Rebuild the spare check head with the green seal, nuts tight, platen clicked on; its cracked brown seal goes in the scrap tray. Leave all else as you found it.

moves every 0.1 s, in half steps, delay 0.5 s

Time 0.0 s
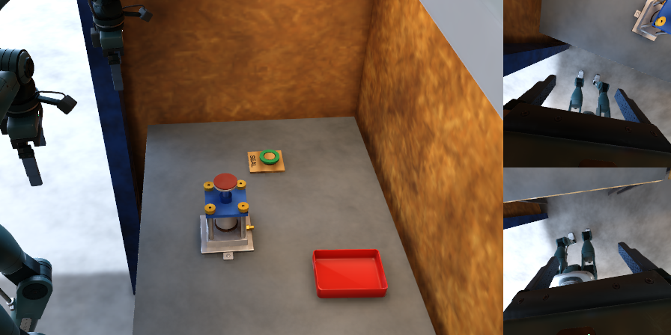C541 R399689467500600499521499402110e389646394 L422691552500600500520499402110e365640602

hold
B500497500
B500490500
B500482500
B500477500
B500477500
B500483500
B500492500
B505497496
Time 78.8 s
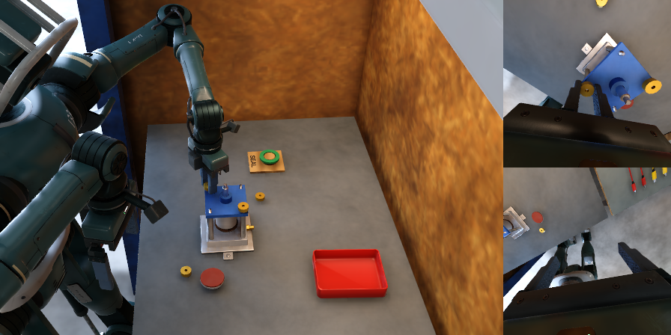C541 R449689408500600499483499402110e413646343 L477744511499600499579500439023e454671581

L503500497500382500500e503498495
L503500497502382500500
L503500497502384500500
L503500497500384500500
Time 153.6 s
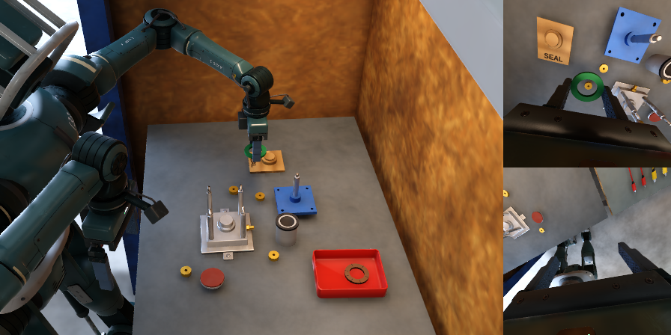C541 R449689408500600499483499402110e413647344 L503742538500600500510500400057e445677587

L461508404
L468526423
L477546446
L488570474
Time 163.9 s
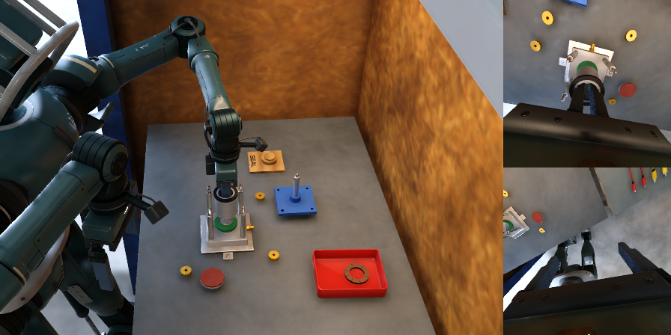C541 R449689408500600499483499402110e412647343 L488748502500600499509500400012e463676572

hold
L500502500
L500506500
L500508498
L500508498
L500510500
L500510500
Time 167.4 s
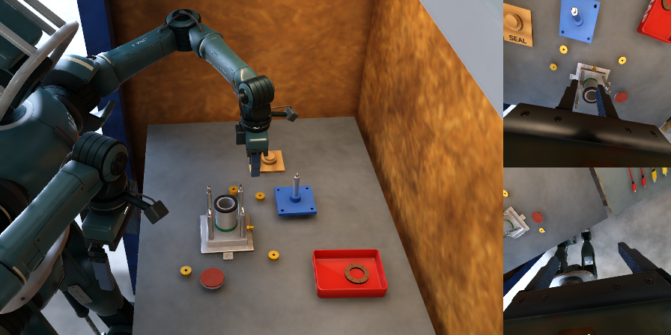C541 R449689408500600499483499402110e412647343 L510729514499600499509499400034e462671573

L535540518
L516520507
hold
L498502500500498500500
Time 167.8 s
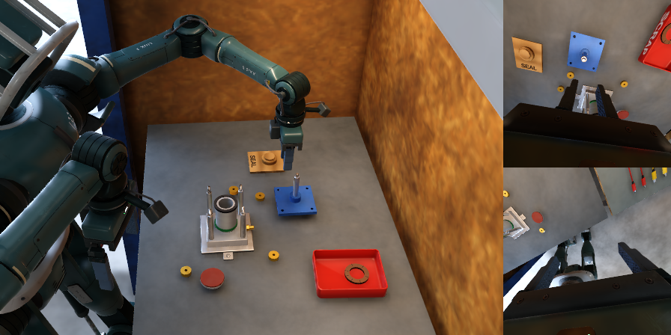C541 R449689408500600499483499402110e412647343 L528735524499600499509500400034e467673567

hold
L500500500500500500500
hold
L500500500
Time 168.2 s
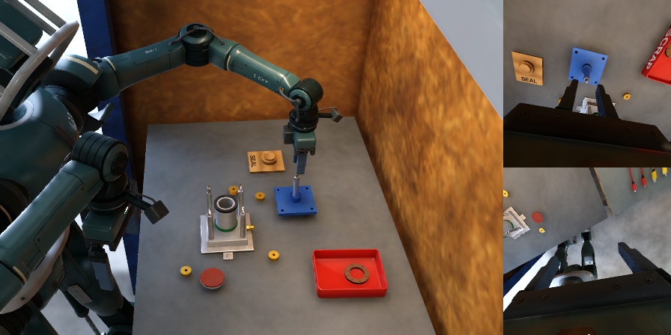C541 R449689408500600499483499402110e412647343 L533740527500600500509500400034e469676565

hold
L500504500
L500512500
L500524500
L500536500
L500544500
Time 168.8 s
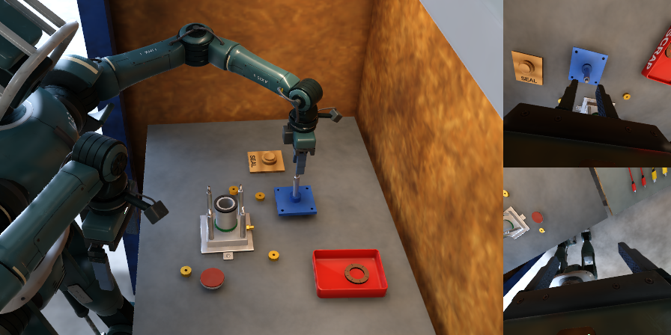C541 R449689408500600499483499402110e412647343 L533740527500600500509500400034e469676565

L500546500
L500538500
L500524500
L500512500
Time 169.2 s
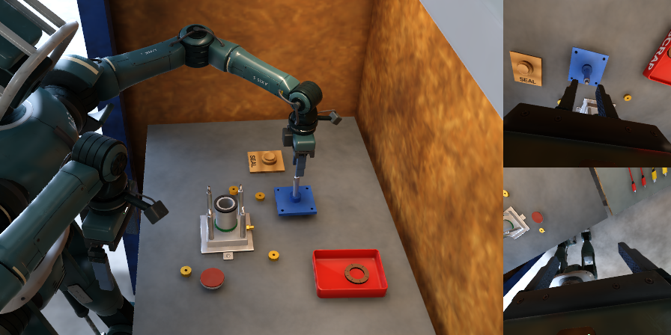C541 R449689408500600499483499402110e412647343 L533745527499600500509500400034e469678565

hold
hold
hold
L500500500500500500466
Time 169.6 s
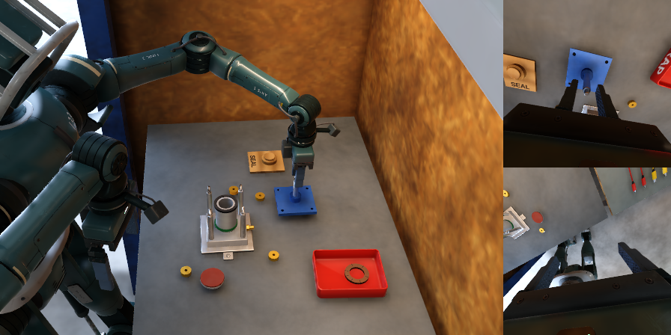C541 R449689408500600499483499402110e412647343 L533753527499600500509500400034e470681564

hold
hold
hold
hold
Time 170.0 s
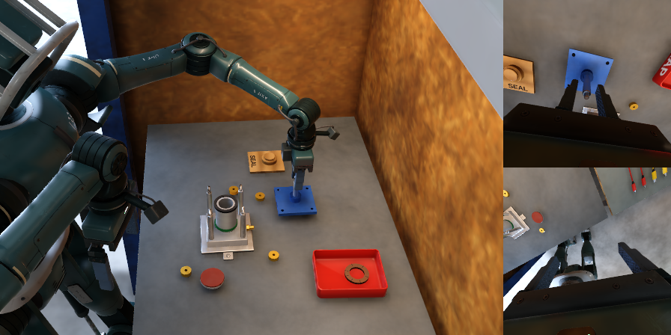C541 R449689408500600499483499402110e412647343 L533754527499600500509500400034e470682564

hold
hold
hold
L500480498
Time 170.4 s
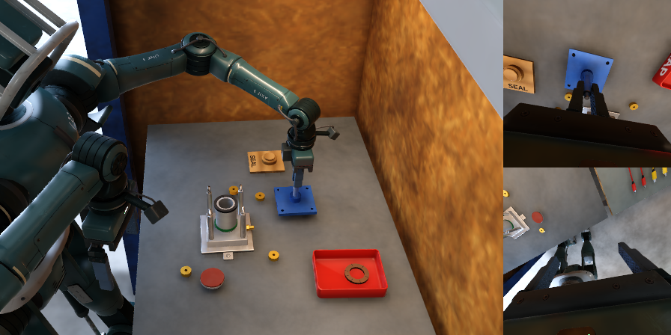C541 R449689408500600499483499402110e413647343 L533754527499600500509500400014e470682564

L498456499
L492424494
L478402487
L462398476e480454521
L448408469e478456522
L434422464
L424430456
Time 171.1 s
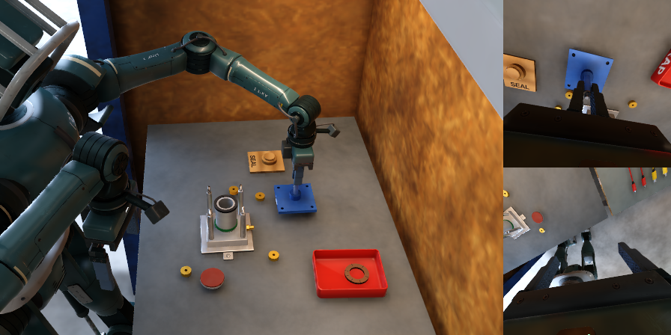C541 R449689408500600499483499402110e413647343 L533748527499600500510500400013e469678565

L417442454
L412454451
L410466447
L410480447
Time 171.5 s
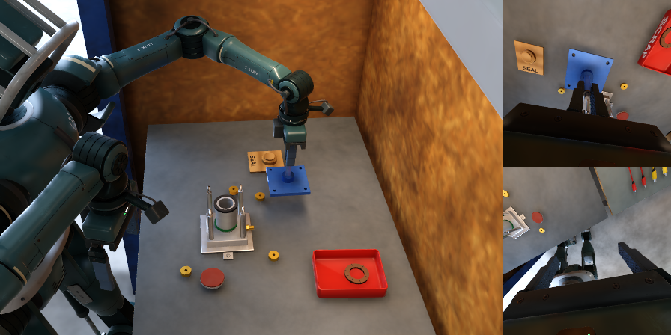C541 R449689408500600499483499402110e412647344 L523729521499600500509500400013e464670570

L417498452e497492503
L429518461e500496500
L458532477498500500500e501502498
L483538490
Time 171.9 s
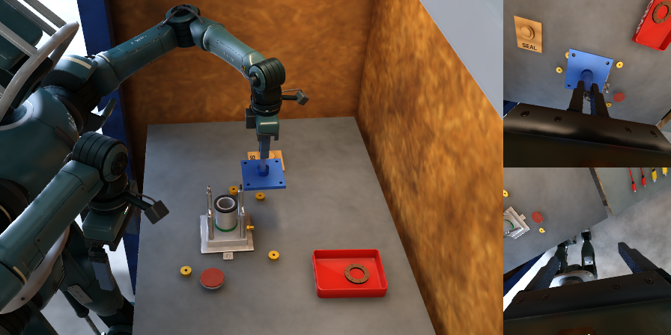C541 R449689408500600499483499402110e413647344 L505718512499600500509500400013e461666573

L495526497
hold
hold
hold
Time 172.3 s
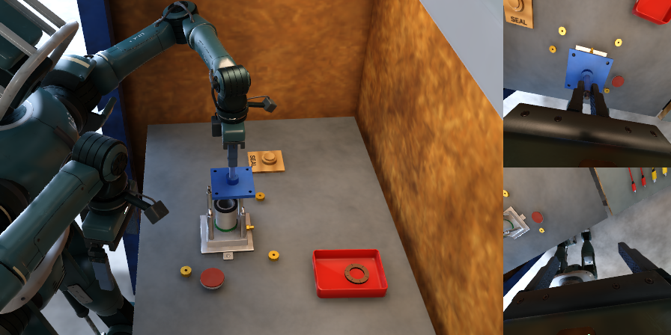C541 R449689408500600499483499402110e413647344 L488720502499600500509500400013e461666573

hold
L502498500
hold
L500504498
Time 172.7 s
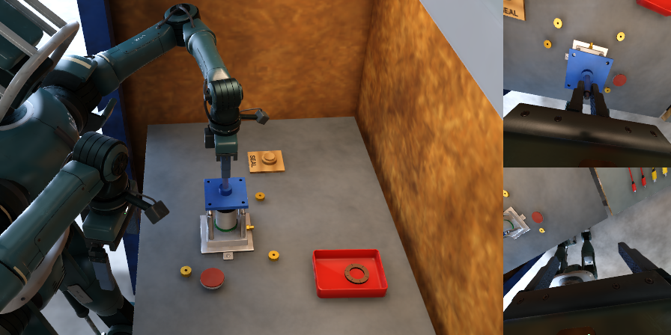C541 R449689408500600499483499402110e412647344 L488724502499600499509499400013e461667573

L500510498
L500512500
L500510500
L498508500
L498506500
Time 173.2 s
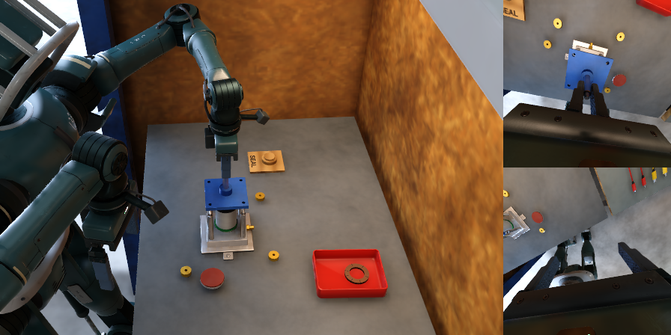C541 R449689408500600499483499402110e412647344 L488724502499600499509499400013e461667573

L500502500
hold
hold
hold
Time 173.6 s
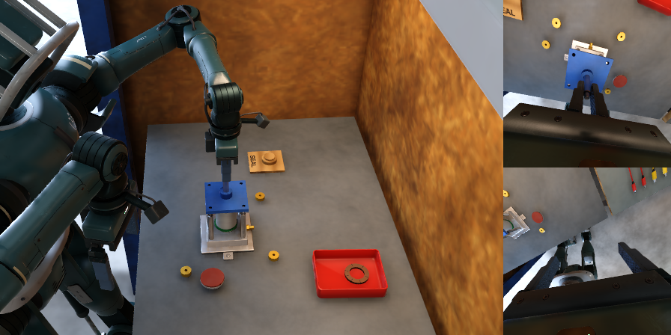C541 R449689408500600499483499402110e412647344 L488728502499600499509499400013e461668573

L500512500
L500526500
L500532500
L500532500
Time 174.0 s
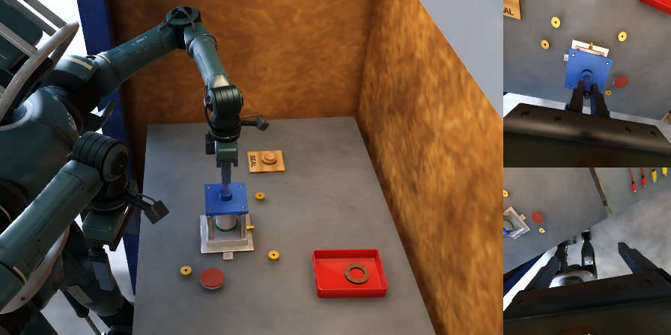C541 R449689408500600499483499402110e412647344 L488728502499600499509499400013e461669573

L500536500
L500534500
L500524500
L500512500
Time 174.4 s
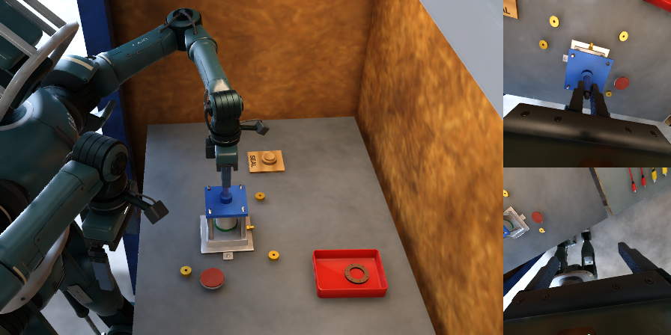C541 R449689408500600499483499402110e412647344 L488733502499600499509499400013e462671573

L500504500
hold
hold
L500502500500500500513
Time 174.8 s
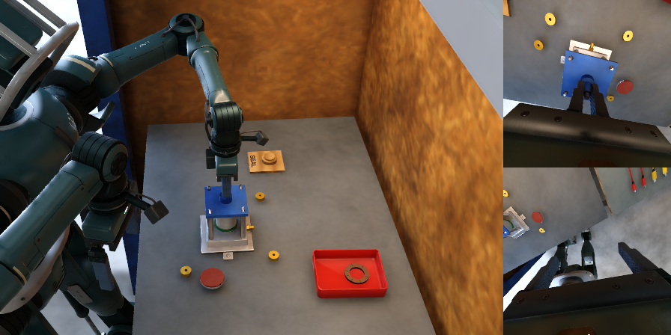C541 R449689408500600499483499402110e412647344 L488740502499600499509499400013e463674572

hold
hold
hold
hold
hold
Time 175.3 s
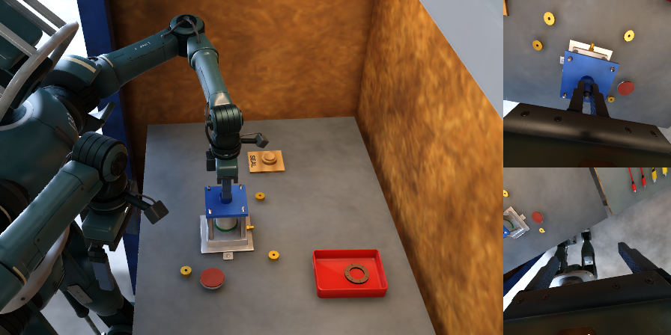C541 R449689408500600499483499402110e412647344 L488741502499600499509499400015e463674572

L498468499500498500513
L494440493
L485438479500498498500e504468489
L475458463500496500500
L462490443
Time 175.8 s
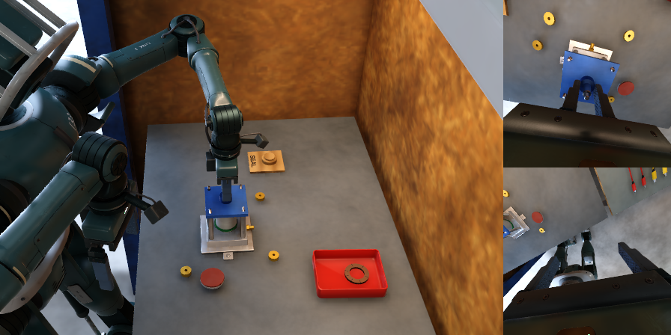C541 R449689408500600499483499402110e412647344 L488741502499600499509499400026e463674572

L453522429500496500500
L448548426500496500500
L450564427500496500500
L454576435500496500500e542526426
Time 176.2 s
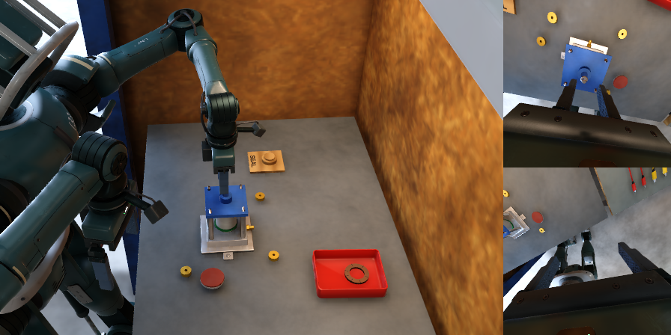C541 R449689408500600499483499402110e412647344 L485730498500600499512499401039e464668570

L460582442498496500500e535532430
L466590450498496500500
L472594461
L481586474500496500500
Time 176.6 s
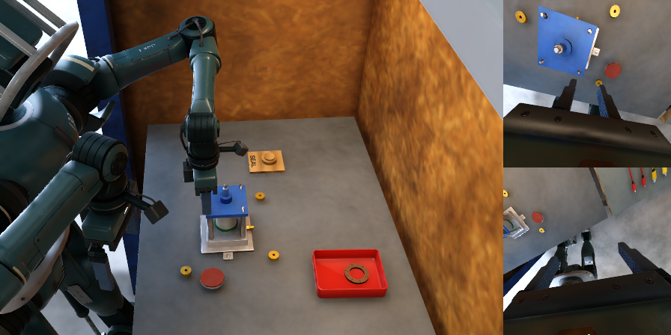C541 R449689408500600499483499402110e413647344 L474738482499600500515500401039e473671557

L489570486
L495540495498498499500
hold
hold
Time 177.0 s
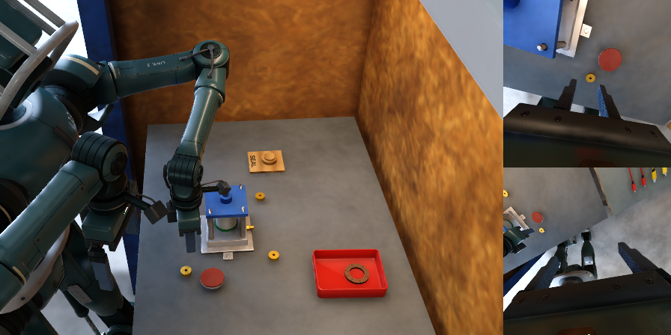C541 R449689408500600499483499402110e413647343 L467758472499600500517500401039e480680543

L502500500
hold
hold
hold
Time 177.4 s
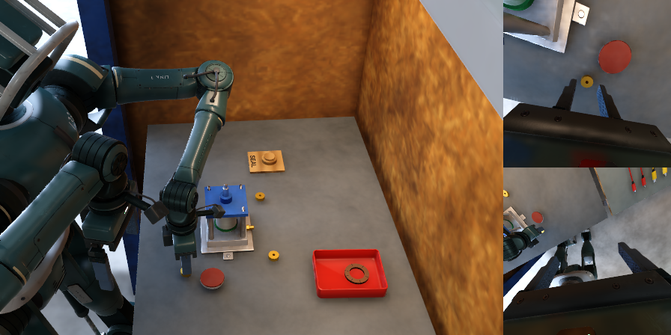C541 R449689408500600499483499402110e413647343 L465767470500600499519499402039e480686539

L500508500
L500518498
L500532498
L500540500
L500532500
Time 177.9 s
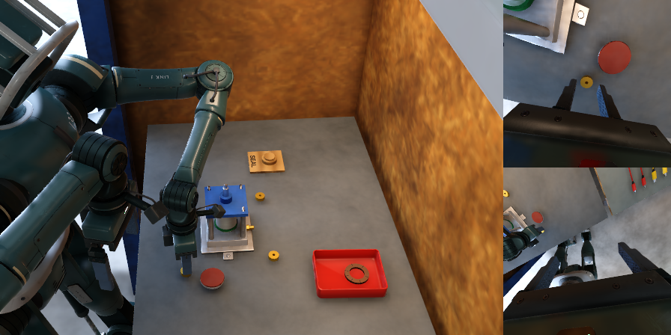C541 R449689408500600499483499402110e412647343 L465767470500600499519499402039e480686540

L500516500
L500506500
hold
hold
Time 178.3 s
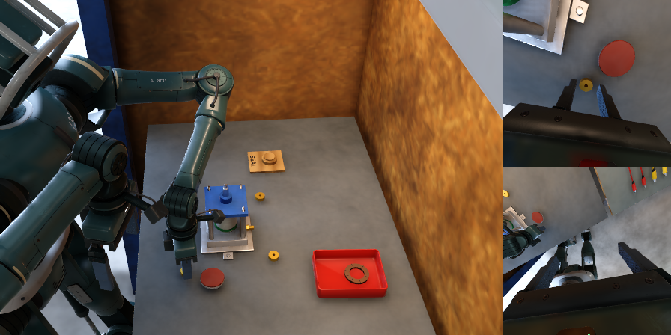C541 R449689408500600499483499402110e412647343 L465774469499600499519499402039e480690538

L500500500500500500461
hold
hold
hold
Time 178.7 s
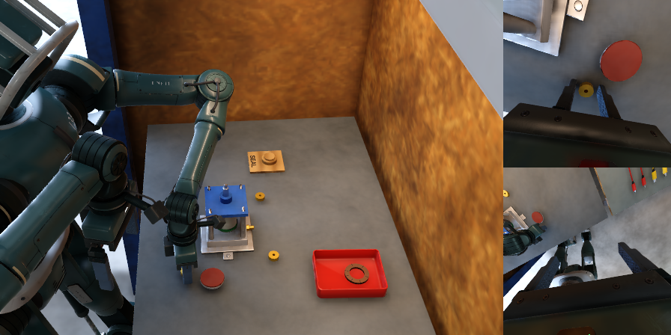C541 R449689408500600499483499402110e412647343 L465776469500600499519499402039e480691538

hold
hold
hold
hold
L500482502500484500500
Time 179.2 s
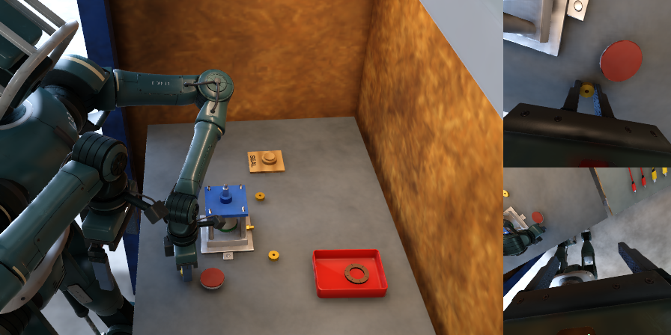C541 R449689408500600499483499402110e413647343 L465776469500600499519499402024e480691538

L500460502500464500500
L504438507500432500500e498472519
L509426512500404502500e496466526
L511416514500388502500
L512414516500386500500
L513414520502386500500
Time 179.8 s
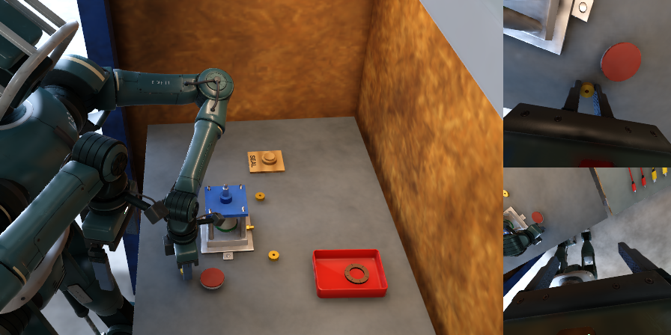C541 R449689408500600499483499402110e413647343 L465770470500600499537499407023e480690539

L513414522500386500500e487458534
L513416522500386500500e486452530
L516416523500386502500
L516416525500386502500
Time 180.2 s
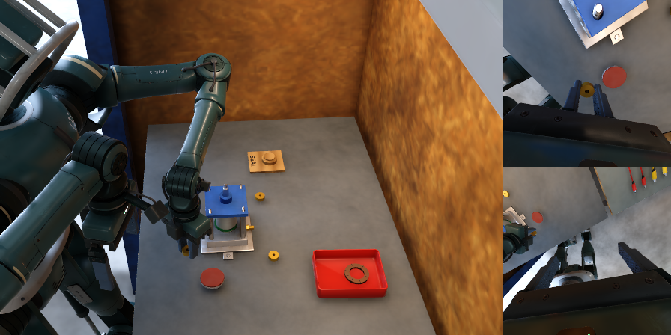C541 R449689408500600499483499402110e412647344 L467754473500600499589500454023e478683546

L519416526500386500500
L521420530502386500500e478454528
L522426532502386501500e475454526
L520450532500386502500e475468526
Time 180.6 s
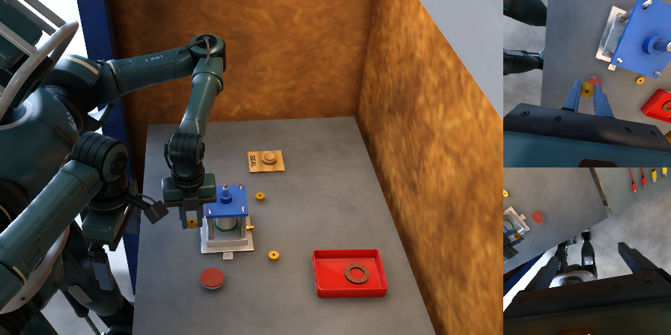C541 R449689408500600499483499402110e412647343 L470736477500600499593501536023e475674553

L519482530500386500500e479486525
L516524525502386500500e488502519
L512556518502386500500e497518513
L507574511500386500500e500524510
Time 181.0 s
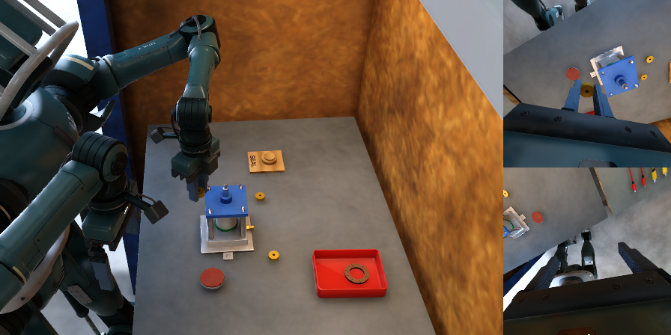C541 R449689408500600499483499402110e412647343 L475717484500600499525501597023e470664559

L504578507500386500500e503526505
L501566504500386500500e505520497
L500548500500394500500e505512495
L500526498500434498500e503508497
